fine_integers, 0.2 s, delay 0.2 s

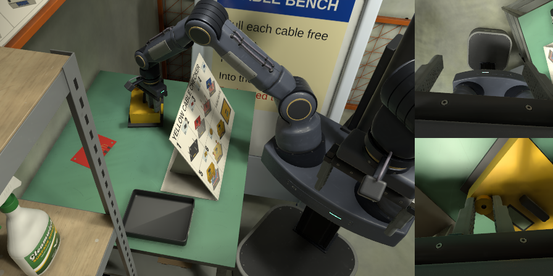R 208 -666 83, -1 0 -100, -1 -100 0, 23. L 437 91 510, 0 0 -100, 0 -100 0, 110. Base. Camera 828 98 987, -52 -42 -74, -66 75 4
20820,-66558,8299,31407,-209,-130,2304,43669,9052,51009,-31406,-4,34,11000,0,0,0

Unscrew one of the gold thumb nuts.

20761,-66487,8293,28340,13669,-128,3,43663,9056,51012,-31391,-1,33,11000,-7,-4,0
